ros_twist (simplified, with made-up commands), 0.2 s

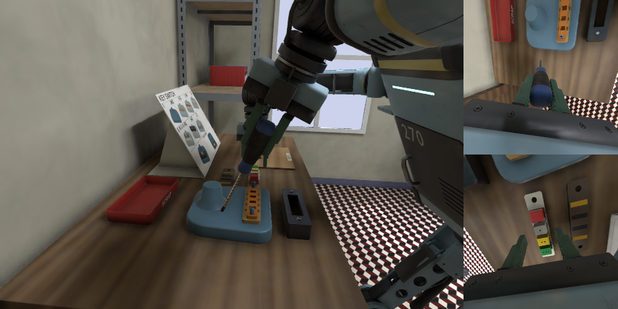R 486 -180 71, -1 0 -100, 100 0 -1, 52. L 483 199 241, 38 -18 -91, -89 20 -41, 29. Base. Camera 487 644 364, 8 -95 -31, -100 -9 2

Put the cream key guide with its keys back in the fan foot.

right_twist: {linear: {x: -0.002, y: -0.046, z: -0.082}, angular: {x: 0.00, y: 0.00, z: 0.00}}
right_gripper: {position: 0.052}
left_twist: {linear: {x: 0.000, y: 0.000, z: 0.000}, angular: {x: 0.00, y: 0.00, z: 0.00}}
left_gripper: {position: 0.000}
cmd_vel: {linear: {x: 0.000, y: 0.000}, angular: {z: 0.00}}
